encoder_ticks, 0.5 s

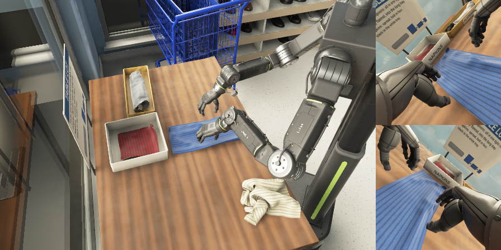R joints 35 3 -57 75 28 -53 12, 508 115 876, -4 11 -99, 74 67 5, 50, tips 12 8 105, 18 70 106, 3 70 105, -10 71 102, -23 72 92. L joints 4 48 -34 114 7 -63 70, 451 257 874, 7 -10 -99, -95 -31 -3, 49, tips 13 -8 105, 18 -71 105, 3 -70 105, -11 -71 102, -22 -70 93. Torso joints 841. Base. Camera 124 1065 1906, 31 -60 -74, -90 -43 -3
2445,2082,1403,2896,2371,1448,2190,50,12,8,105,18,70,106,3,70,105,-10,71,102,-23,72,92,2091,2596,1657,3346,2132,1331,2840,49,13,-8,105,18,-71,105,3,-70,105,-11,-71,102,-22,-70,93,841,0,0,2048

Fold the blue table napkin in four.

2528,2012,1325,2657,2564,1585,2029,50,12,8,105,18,71,106,3,70,105,-10,71,102,-23,72,92,2075,2495,1642,3292,2013,1299,2922,50,13,-8,105,18,-71,105,3,-70,105,-11,-71,102,-24,-73,92,841,0,0,2048
